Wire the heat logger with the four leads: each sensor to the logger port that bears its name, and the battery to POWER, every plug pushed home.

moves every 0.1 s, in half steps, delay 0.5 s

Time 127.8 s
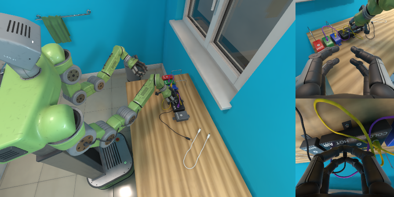C554 R543714404560580494510499599000t518493643i518502641m482509645r482493644e461674345 L485688453575555463455500411027t518522647i518478647m482478647r482522647e400676413

R498526496
R498524496
R500518496
hold
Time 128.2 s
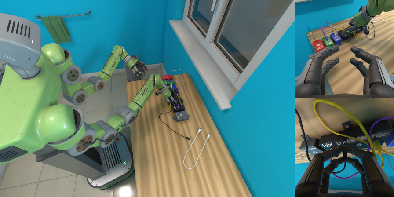C554 R544715404560580494511499599000t518493643i518502641m482509645r482493644e461674345 L485688453575555463455500411027t518522647i518478647m482478647r482522647e400676413

hold
R498506496
R498496498
R498494498
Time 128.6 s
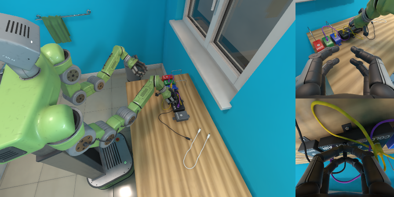C554 R544716404561579494511499599000t518493643i518502641m482509645r482493644e461675345 L485688453575555463455500411027t518522647i518478647m482478647r482522647e400676413

hold
hold
Rt500525485
hold
Ri500469478
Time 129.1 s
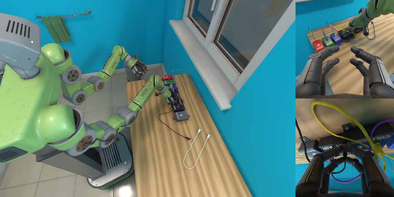C554 R544716404560580494510499599000t518493643i518502641m482509645r482493644e461675345 L485688453575555463455500411027t518522647i518478647m482478647r482522647e400676413

Rt500525484
Ri500468477
hold
hold
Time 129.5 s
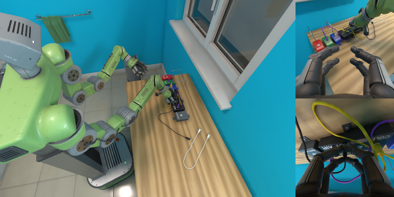C554 R544716404559580494510500599000t518494644i518503641m482509645r482493645e461675345 L485688453575555463455500411027t518522647i518478647m482478647r482522647e400676413

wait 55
Ri500469478 L517496476500498500500
R494492497t500518490i500477486m500470481r500529481 L537496452
R476480499t500500499i500500499m500493496r500506496 L561494422500494498500
R455458503504500498500t500486503i500517505m500511502r500488502 L577494402500490498500
R439426503514506500500t500485503i500519505m500516503r500482504 L584492391500488498500
R436406499528514501500r500485503 L586492391498488496500
R452406479546522505500 L586494391498488496500
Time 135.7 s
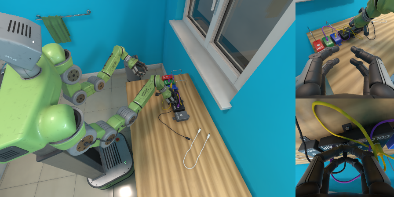C554 R544716404559580494510500599000t518494644i518503641m482509645r482493645e461675345 L486688452575555463456500410027t518522647i518478647m482478647r482522647e400676412

R471422453559528508500t500499500 L588494391498488496500
R490448428565532515500 L591494389498486496500
R499472417564532519500 L588492391499488494500
R505484414564532523500 L586494395501488494500
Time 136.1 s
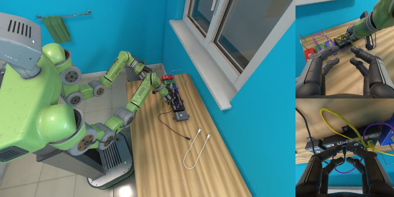C554 R536708405560580497512495599016t518482646i518514645m482515646r482485646e457676344 L502687434577555467461500408027t518522647i518478647m482478647r482523647e402679404

R507488414562530525500i500497499 L579496406500490496500
R511490415559530529500i500496499 L558496430t500496499r500499500
R511494417559530533500 L537494456498496498500
R515496415556530536500i500493498 L516498484t500495499
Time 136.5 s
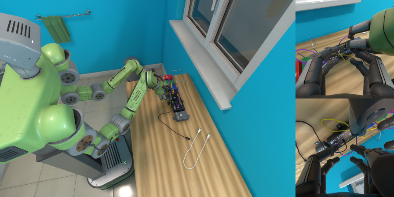C554 R529691398557580518530459586028t518478647i518522647m482522647r482478647e453679333 L520686413581553473468500405028t518522647i518478647m482478647r482523647e406681397

R518496405554532540500i500490498 Lt500488498
R524496394554532544500i500489497 Lt500476496
R527500378553534550500i500489497 Lt500460495
R529506366550534554500i500486495 Lt499444494
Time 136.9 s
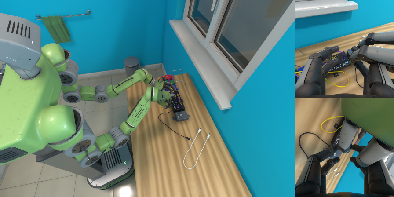C554 R531688381548577542557436552032t518478647i518527647m482522647r482478647e451684316 L537685394583550478474500404031t518525647i518478647m482478647r482523647e413680392

R492500519491494489500i500482493 L498496500500500500500t499431494
Ri500496499 Lt500488497
Ri500504502 Lt500511503
Ri500506502 Lt500516505
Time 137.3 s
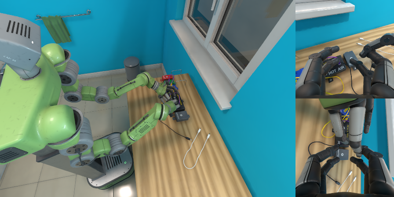C554 R534687369536570562581443517035t518478647i518529649m482522647r482478647e450684306 L540685387584550479475501403067t519562647i518478647m482478647r482522647e415679390

Ri500504501
R502500486504502504500 L498500504498498500500
R505502468507506509500 L495498513496492500500
R510502445516512518500 L492498519496490500500
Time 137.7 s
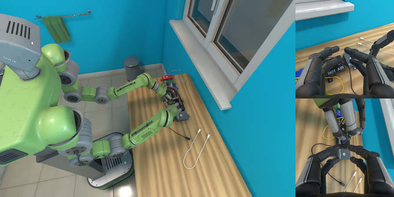C554 R534687367534569564583446514022t518478647i518516644m482522647r482478647e450683305 L540685386584551481476503403011t518506642i518478647m482478647r482522647e415679389

R514502425527516531500 L490498519496490500500
R518504411532520540500 L492498515498492498500
R520504412531520544500
R519506414531520544500
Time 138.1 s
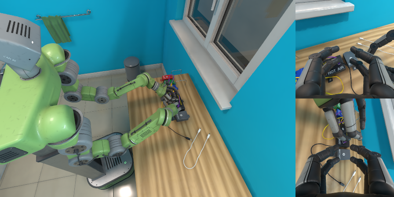C554 R534687366534568565584447512027t518478647i518521646m482522647r482478647e450683304 L540685387584551480476502403027t518521646i518478647m482478647r482522647e415679390

R519504414528518541500
R514504425521514532500
R508502447514508522500
R503502470507504511500
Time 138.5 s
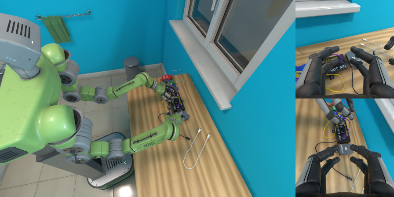C554 R537687352528564572593464496027t518478647i518521646m482522647r482478647e451682299 L539685391586549484483499402027t518521647i518478647m482478647r482522647e413680390

hold
hold
hold
hold
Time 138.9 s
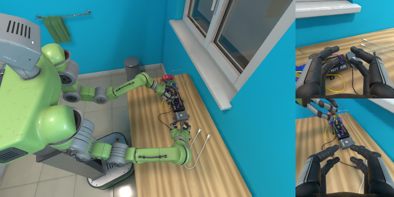C554 R542688335520556581598495479027t518478647i518521646m482522647r482478647e456678293 L539685391586549485483499401027t518521647i518478647m482478647r482522647e413680390

hold
hold
R496498504
L496498502
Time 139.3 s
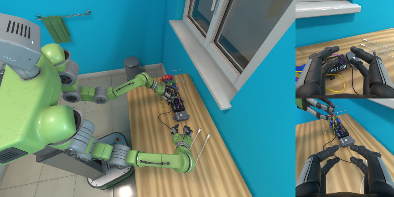C554 R542689331519554582597500478027t518478647i518521646m482522647r482478647e458677291 L539685391586549485483499401027t518521647i518478647m482478647r482522647e413680390

hold
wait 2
B500498495
B499494482
B498487463
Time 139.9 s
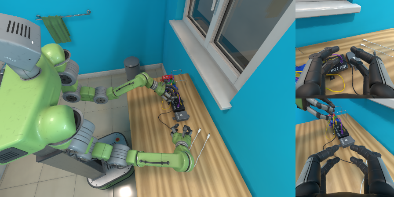C554 R542689331519554582597500478027t518478647i518521646m482522647r482478647e457677291 L539685391586549485483499401027t518521647i518478647m482478647r482522647e413680390

B496481447
B496478439
B495478439
B496481446
B497486460
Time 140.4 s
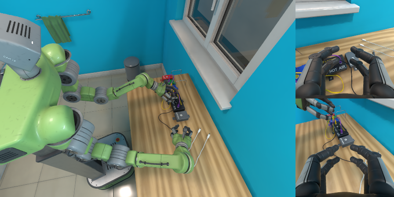C554 R542689328520554581597500476027t518478647i518521646m482522647r482478647e457677289 L540685388585549483481499402027t518521647i518478647m482478647r482522647e414680388

B499493479
hold
hold
hold
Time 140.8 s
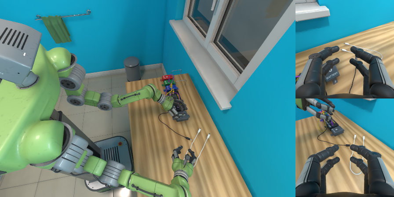C554 R541689293533554577592500460027t518478647i518521646m482522647r482478647e450677270 L549685353581549470465500406027t518521647i518478647m482478647r482522647e425680375

L498498498
hold
hold
hold
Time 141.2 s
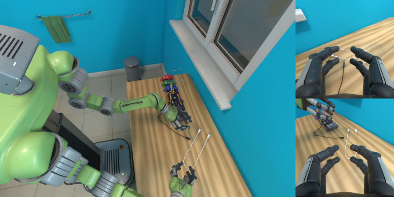C554 R539689278539554575589500453027t518478647i518521646m482522647r482478647e446677262 L551685337579549464459500409027t518521647i518478647m482478647r482522647e429680368

hold
L498520502
L498544500
L498574498
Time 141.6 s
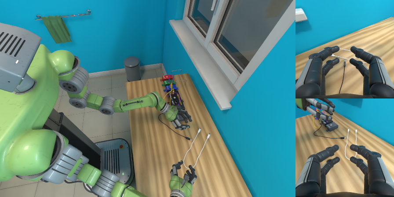C554 R539689279539554575589500454027t518478647i518521646m482522647r482478647e447677262 L551685338579549464459499409027t518521647i518478647m482478647r482522647e429680368

L498592498
L496598498502500500500
L498590498
L498566498
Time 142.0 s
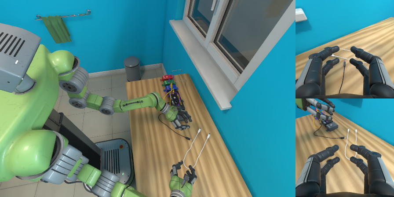C554 R539689279539554575589500454027t518478647i518521646m482522647r482478647e447677262 L551686337579549464459499409027t518521647i518478647m482478647r482522647e429680368

L496544500
L498518502
L498506502
hold
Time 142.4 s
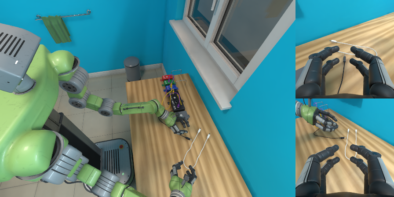C554 R539689279539554575589500454027t518478647i518521646m482522647r482478647e447677262 L551702337579550464459499409027t518521647i518478647m482478647r482522647e426685369

hold
L506508497500502500500
L515518494
L521526490500502500500
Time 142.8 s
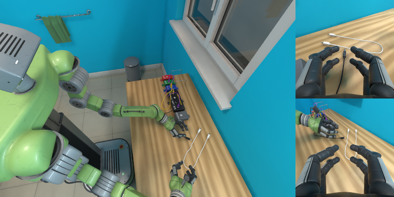C554 R539689279539554575589500454027t518478647i518521646m482522647r482478647e447677262 L551715336579550464459500409027t518521647i518478647m482478647r482522647e425688369

L523532488500504500500
L521532490
L515530494500502500500t500497500i500504500m500503500r500497500
L506522497t500496499i500506498m500506498r500495498
L502514498t500486495i500521492m500521492r500480493
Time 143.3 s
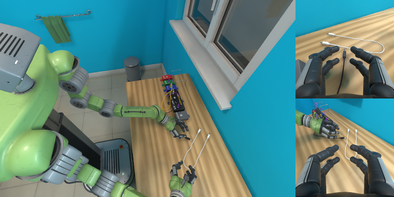C554 R539689279539554575589500454027t518478647i518521646m482522647r482478647e447677262 L553717336579550463458500409027t518521647i518478647m482478647r482522647e427688368

Lt500498499i500504499m500503499r500497499
Lt500490496i500515494m500515494r500485494
Lt500506503i500491504m500491504r500509504
Lt500501503i500498504m500494504r500506504
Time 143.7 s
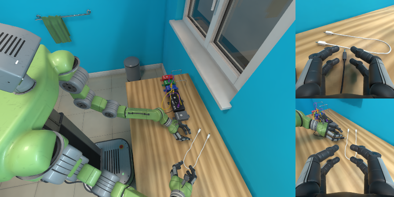C554 R539689279539554575589500454027t518478647i518521646m482522647r482478647e447677262 L557723334578550462456500410027t518521647i518478647m482478647r482522647e432688367

Lt500502503i500497504m500493503r500508503
Lt500497501m500497501
Lt500495500i500505500
Lt500495500i500505500
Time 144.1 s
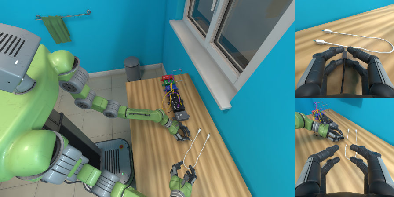C554 R539689279539554575589500454027t518478647i518521646m482522647r482478647e447677262 L558726333578550462456500410004t518512644i518492643m482490643r482510643e433689367

Lt500495500i500505500
Lt500495500
Lt500496498i500506497m500505499r500495499
Lt500486493i500521489m500520492r500480492
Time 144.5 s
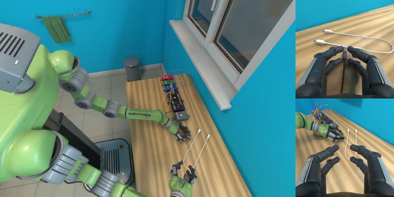C554 R539689279539554575589500454027t518478647i518521646m482522647r482478647e447677262 L558725333578550462456500410007t518513647i518490647m482485646r482516646e433689367

Lt500492496i500514494m500513496r500487496
Lt500497499i500506498m500500501r500501501
Lt500486493i500521488m500514493r500486494
Lt500474484i500536474m500530481r500470482
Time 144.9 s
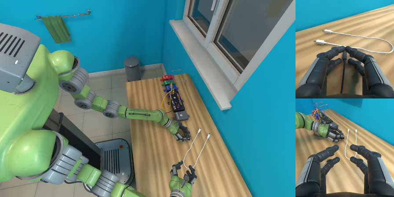C554 R539689279539554575589500454027t518478647i518521646m482522647r482478647e447677262 L558725333578550462456500410000t518507647i518494647m482485646r482516646e433689367

Lt500468478i500543464m500537472r500463473
Lt500469479i500542466m500537473
Lt500470479
hold
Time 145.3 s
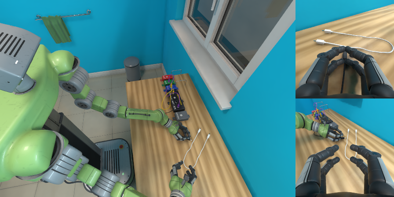C554 R539689279539554575589500454027t518478647i518521646m482522647r482478647e447677262 L558726333578550462456500410000t518507646i518495647m482492645r482510644e433689367

L498496502
hold
L498482502
L496456502
L474428499506504497500
L440410497519510494500
L411408502531516491500
L398408509541522488500
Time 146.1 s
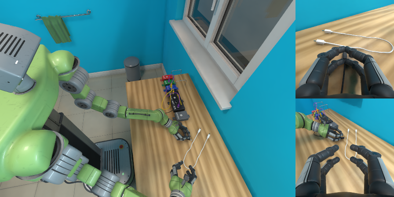C554 R539689279539554575589500454027t518478647i518521646m482522647r482478647e447677262 L558726333577550462456500410000t518505646i518496646m482492644r482509644e433689367

L416422531552528486500
L451438563560532484500
L482460595564534487500
L495476618562536489500
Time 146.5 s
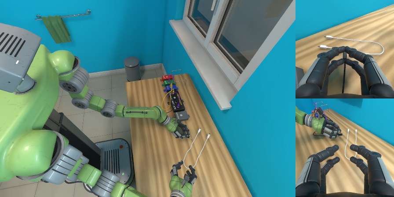C554 R539689279539554575589500454027t518478647i518521646m482522647r482478647e447677262 L552713333577551462453506412000t518505646i518496646m482492644r482509644e427687368

L491486634555534490500
L483490639549530491500
L473494636545528493500
L467496635541526494500
